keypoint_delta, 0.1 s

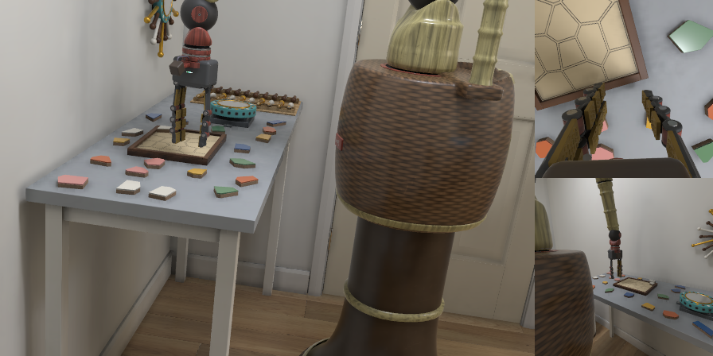R -138 387 1479, 0 100 1, 93 0 -37, 49. Base. Camera 457, 3 30 95, 99 -10 0

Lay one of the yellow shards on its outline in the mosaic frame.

R518504453501500502498499495 B500500500
